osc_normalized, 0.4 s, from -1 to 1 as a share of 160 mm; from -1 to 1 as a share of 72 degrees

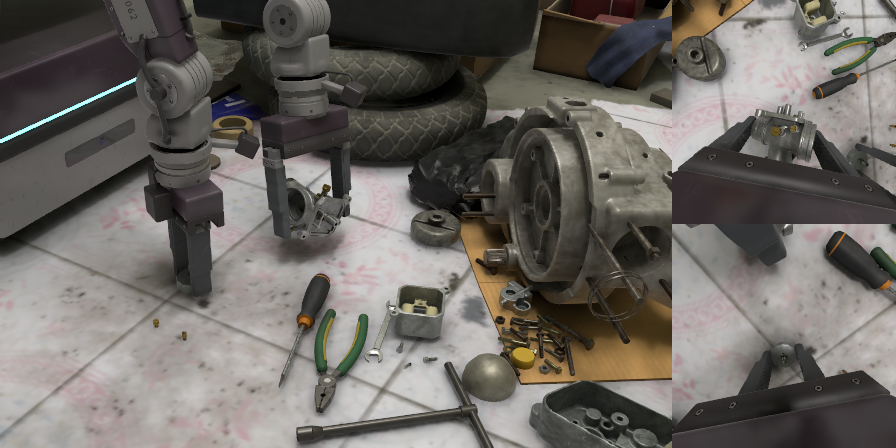R 456 -104 15, 0 0 -100, 89 -45 0, 40. L 543 48 51, 18 -14 -97, -33 -94 7, 94. Camera 986 -717 598, -40 75 -53, 87 49 3

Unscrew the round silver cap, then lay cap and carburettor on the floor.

[0.000, 0.000, 0.000, 0.000, 0.000, 0.000, 0.44, 0.100, -0.024, -0.126, 0.025, -0.057, -0.066, -0.53]
